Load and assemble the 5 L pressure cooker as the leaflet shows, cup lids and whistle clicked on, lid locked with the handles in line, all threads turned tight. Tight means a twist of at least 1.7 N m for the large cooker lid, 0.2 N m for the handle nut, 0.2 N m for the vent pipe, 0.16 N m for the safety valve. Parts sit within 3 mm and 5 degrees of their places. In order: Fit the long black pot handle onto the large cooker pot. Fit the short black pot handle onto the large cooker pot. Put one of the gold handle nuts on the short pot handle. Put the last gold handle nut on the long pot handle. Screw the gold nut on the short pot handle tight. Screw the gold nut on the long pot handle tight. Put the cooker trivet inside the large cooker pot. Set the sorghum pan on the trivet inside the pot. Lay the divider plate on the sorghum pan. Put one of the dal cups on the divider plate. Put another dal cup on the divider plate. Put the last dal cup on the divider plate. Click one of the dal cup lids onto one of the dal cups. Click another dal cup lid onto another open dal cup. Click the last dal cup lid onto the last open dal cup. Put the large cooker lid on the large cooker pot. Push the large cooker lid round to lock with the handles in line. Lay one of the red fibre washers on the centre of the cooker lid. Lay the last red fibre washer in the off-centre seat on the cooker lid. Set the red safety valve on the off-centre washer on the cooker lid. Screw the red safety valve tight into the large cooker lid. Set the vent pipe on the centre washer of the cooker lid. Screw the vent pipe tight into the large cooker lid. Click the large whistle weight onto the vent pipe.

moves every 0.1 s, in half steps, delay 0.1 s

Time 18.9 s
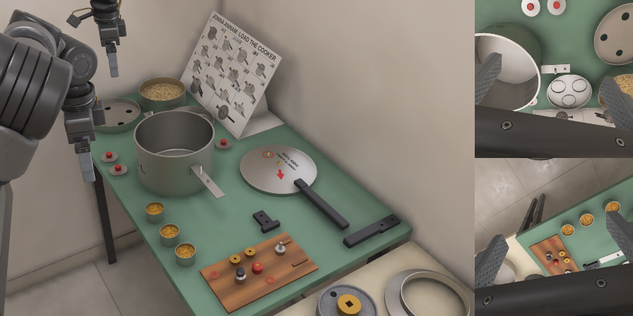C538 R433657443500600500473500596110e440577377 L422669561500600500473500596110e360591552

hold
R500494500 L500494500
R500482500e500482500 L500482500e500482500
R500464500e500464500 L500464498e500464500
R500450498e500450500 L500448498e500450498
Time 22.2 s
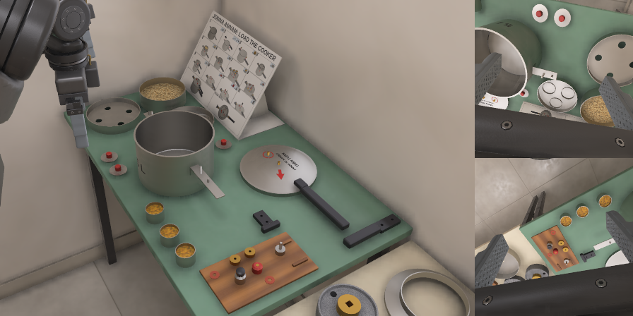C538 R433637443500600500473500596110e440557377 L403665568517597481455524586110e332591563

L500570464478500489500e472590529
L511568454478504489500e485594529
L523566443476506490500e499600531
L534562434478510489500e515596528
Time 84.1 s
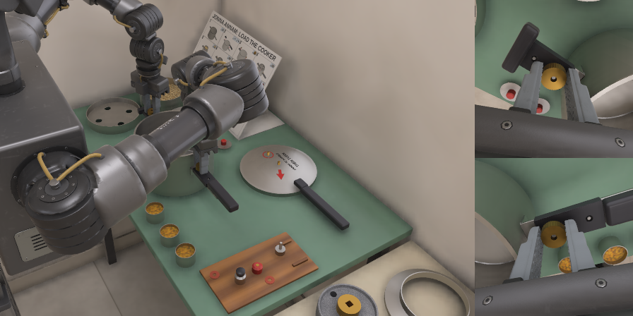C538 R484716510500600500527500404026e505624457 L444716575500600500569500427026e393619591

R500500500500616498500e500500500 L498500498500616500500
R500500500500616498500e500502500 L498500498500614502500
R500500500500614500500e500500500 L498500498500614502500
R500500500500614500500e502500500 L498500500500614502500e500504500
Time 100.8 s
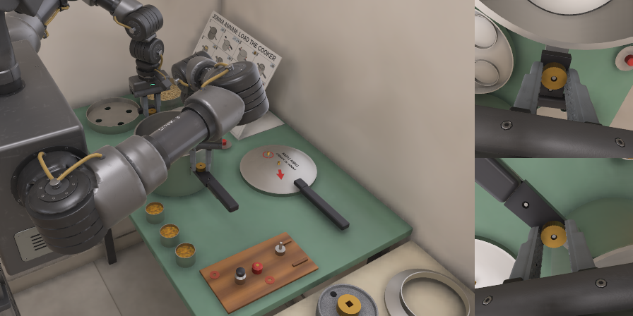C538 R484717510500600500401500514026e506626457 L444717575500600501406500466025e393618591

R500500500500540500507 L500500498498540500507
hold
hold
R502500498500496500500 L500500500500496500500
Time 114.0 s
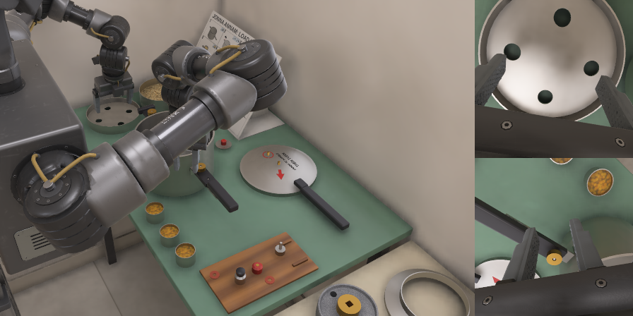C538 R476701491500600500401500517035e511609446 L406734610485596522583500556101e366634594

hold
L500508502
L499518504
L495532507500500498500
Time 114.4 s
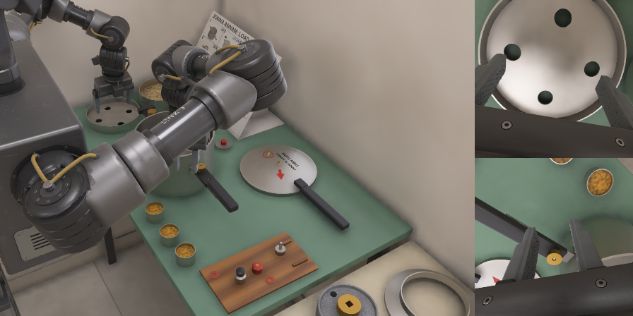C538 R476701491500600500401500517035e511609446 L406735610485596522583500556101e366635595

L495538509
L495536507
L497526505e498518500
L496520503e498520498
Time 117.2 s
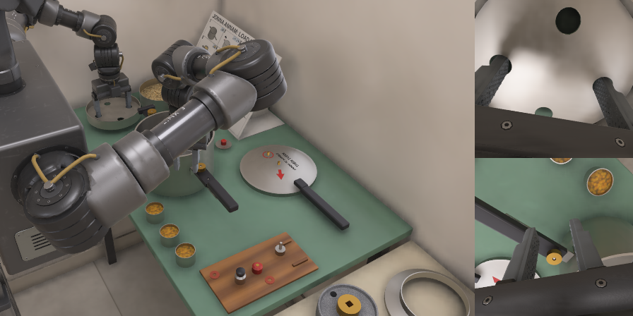C538 R476701491500600500401500517035e511609446 L406738611498600503583500556096e357639593

L520382476500502500500
L533382464e502454498
L542392450e520438501
L554404436e541430501
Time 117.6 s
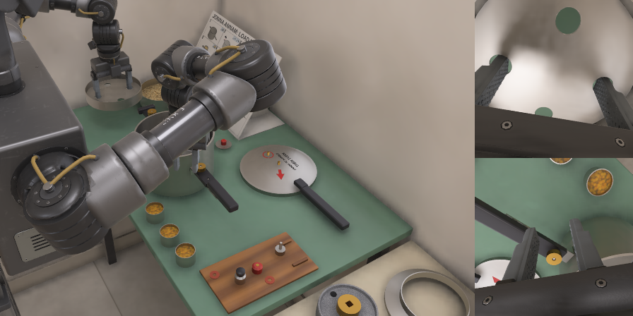C538 R476701491500600500401500517035e511610446 L410716606499600503583499555096e354633593

L563416427e555428501
L571436417e569432499
L576450410500502500500e582430494
L580466406e594436491
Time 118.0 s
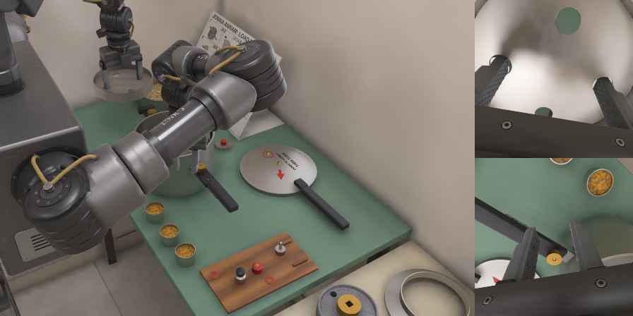C538 R476701491500600500401500517035e511610446 L424700589498600504584499555096e368616592

L583476401498502500500
L585486401
L585496401
L585506401
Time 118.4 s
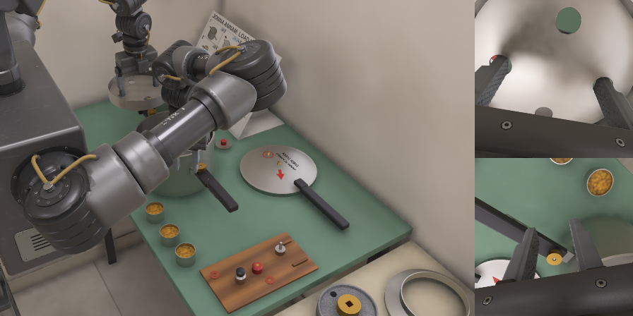C538 R476701491500600500401500517035e511609446 L438697573498600504584500554096e383609590

L585512401500502500500e624486465
L583516403e625490457
L581522403e622498451
L573530415e604512456
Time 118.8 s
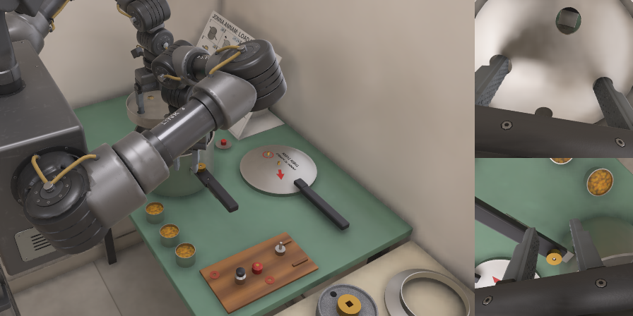C538 R476701491500600500401500517035e511609446 L454700554498600504584500554096e407606584

L560538431e589526461
L534554460498502498500e557536478
L513564484
L500558500
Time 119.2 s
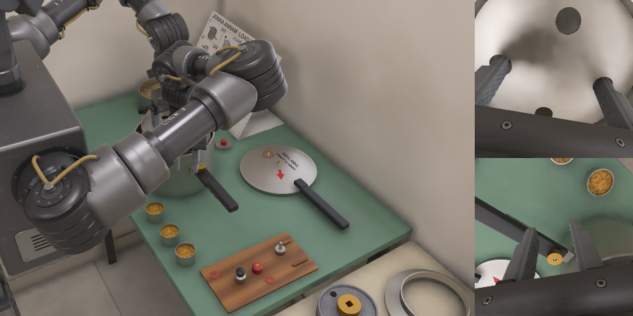C538 R477701491500600500401500517035e511609446 L464709542498600504585500553096e425610576

L498540502e505538507
L498522500e501526506
Le499514504
hold
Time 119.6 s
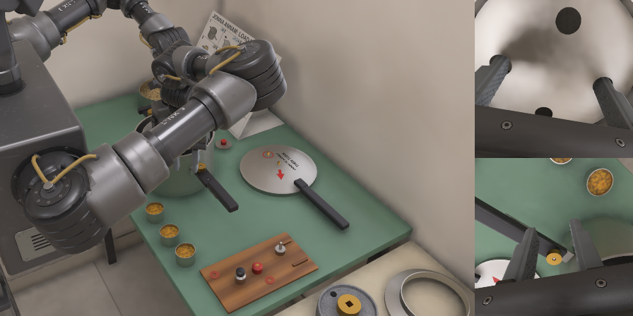C538 R476701491500600500401500517035e511609446 L464716542498600503585500553096e427618577

hold
hold
L500510500
L500522500
L500544500
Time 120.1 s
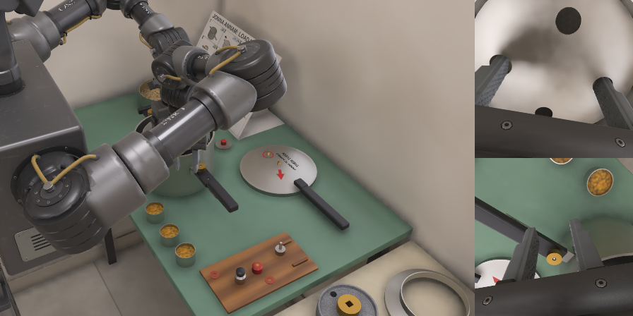C538 R476701491500600500401500517035e511609446 L464717542499600503585500553096e427618577

L500560500
L500570500
L500572500
L500568500
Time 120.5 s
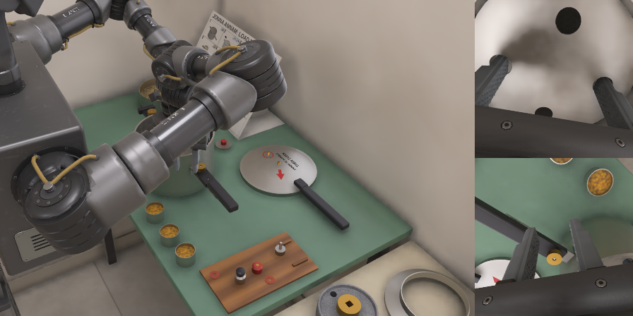C538 R476701491500600500401500517035e511609446 L464729542498600503585500553096e429630577

L498562498
L498548498
L500534500e508520497
L502520500
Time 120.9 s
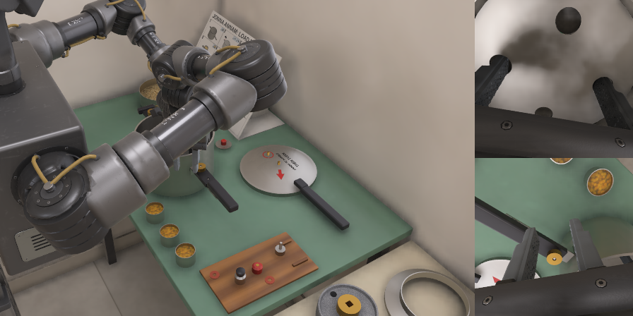C538 R476701491500600500401500517035e511609446 L464741542498600503585500553096e431637577

L500514500
L498508498
hold
hold
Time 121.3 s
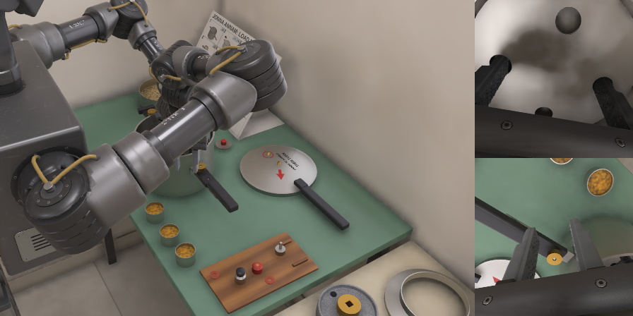C538 R476701491500600500401500517035e511609446 L464743542498600503585500553096e431638576

L500502500
L500504500500500500505
L500504500
hold
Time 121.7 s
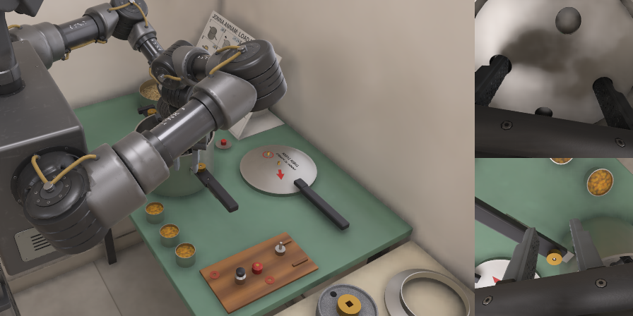C538 R476701491500600500401500517035e511609446 L464744542498600503585500553098e431639576

hold
hold
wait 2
L500494500
L500490500
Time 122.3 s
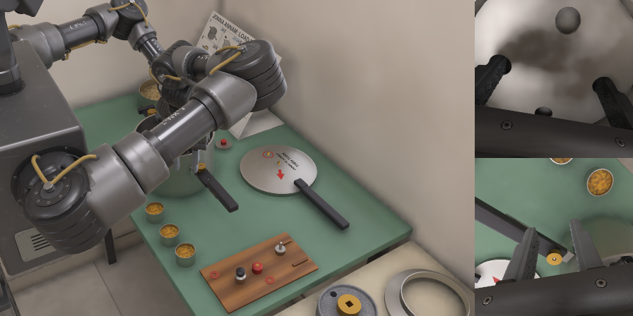C538 R476701491500600500401500517035e511609446 L464744542498600503585500553101e431639576

L500486498
L500488498
L500492498
L500496500
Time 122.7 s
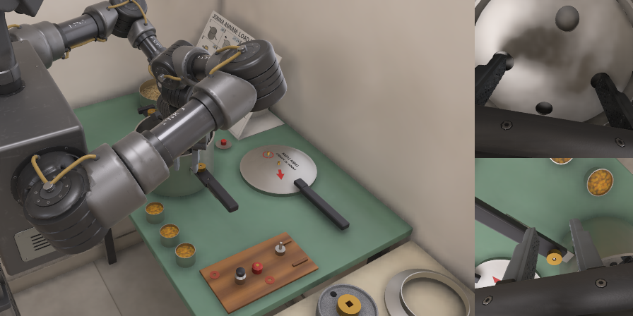C538 R476701491500600500401500517035e511609446 L464742542499600503585500553101e431638576

hold
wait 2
L500488498
L500472498
L500446500500496500500
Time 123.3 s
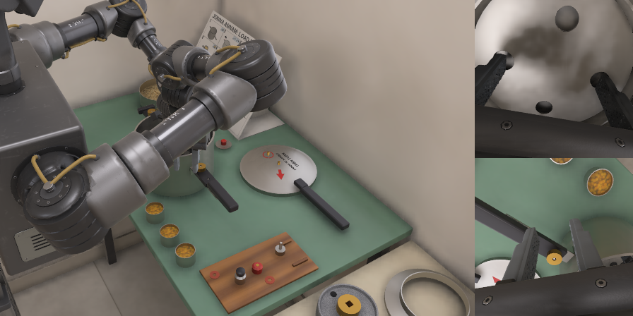C538 R476701491500600500401500517035e511609446 L464740542498600503585500553101e431636577

L500426502500492500500
L497400509500484500500e475426510
L493384519500478500460e463414512
L487378543500474498460e440412520
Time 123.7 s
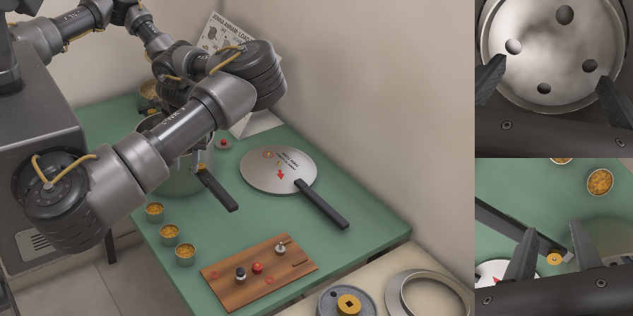C538 R476701491500600500401500517035e511609446 L464728543499600503582500557101e428627578

L478386564498472498460
L470412588498472500460
L463438609498472500460
L459470622500474500460
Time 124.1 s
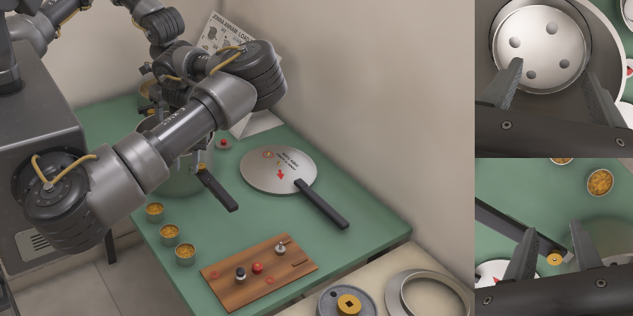C538 R476701491500600500401500517035e511609446 L460706554499600502570499571061e414613583

L458494629500474500460e415504528
L456516629500472500500e429516524
L458528627500472500500e438522520
L457540623500472500500
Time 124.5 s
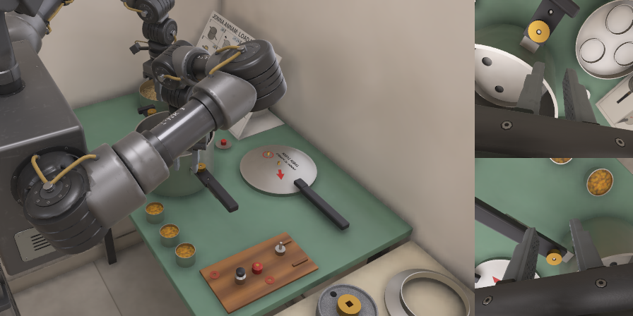C538 R476701491500600500401500517035e511609446 L453703579499600501556500583018e397613589

L459550622502474500500
L461560620502474500500
L462566614502474500500
L468564601500476500500
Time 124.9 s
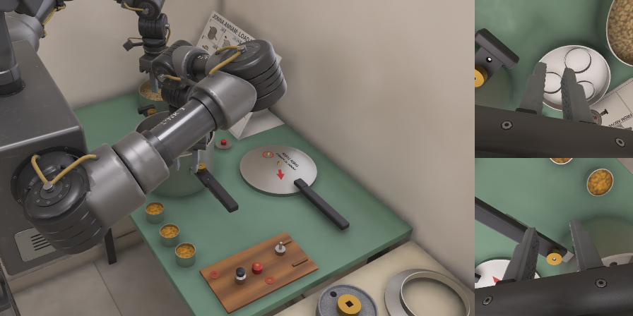C538 R476701491500600500401500517035e511609446 L444713605499600500538500593018e389623593

L474558585502478498500
L482544560502484500500
L488530536502490500500
L496514515
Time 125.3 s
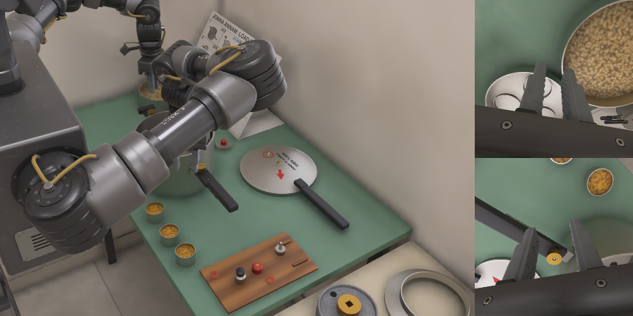C538 R476701491500600500401500517035e511609446 L439723620500600500525500597018e390629593

L499506504
L500500500
hold
hold
L502514500
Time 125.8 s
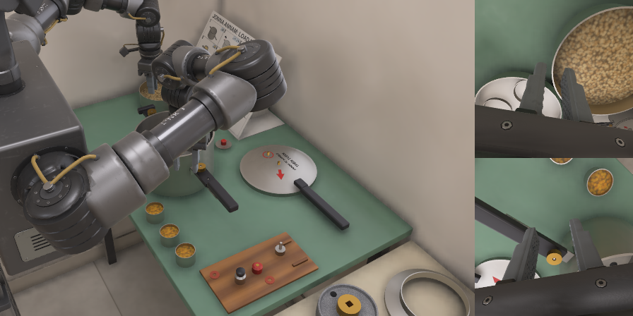C538 R476701491500600500401500517035e511609446 L438725622500600500524500597018e390630593

L502528500
L502546500
L502552500
L500548498
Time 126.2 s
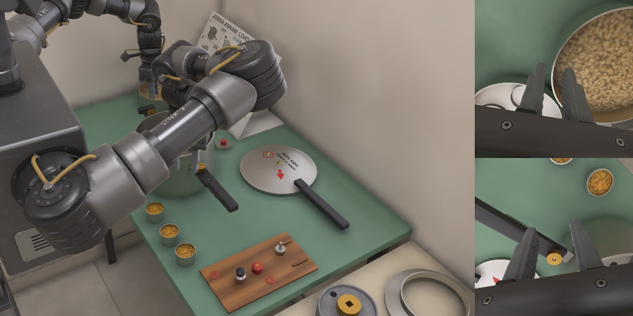C538 R476701491500600500401500517035e511609446 L439731622500600500524500597018e392632593

L500536500
L500520500
hold
hold
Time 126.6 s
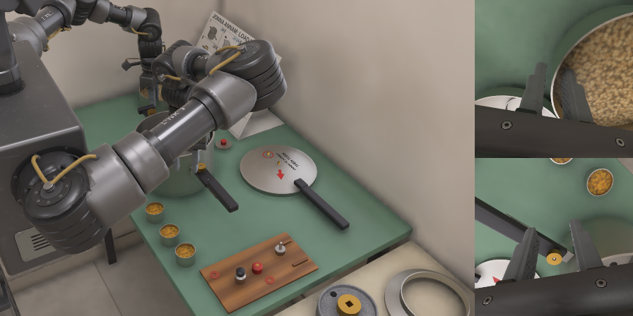C538 R476701491500600500401500517035e511609446 L439737622500600500524500597018e393637593

L500500500500500500482
hold
hold
hold
hold
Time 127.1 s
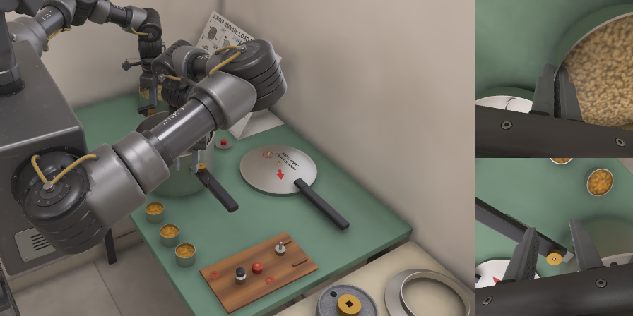C538 R476701491500600500401500517035e511609446 L439737622500600500524500597002e393637593

hold
L500486498
L500468498
L501438494
L504412487
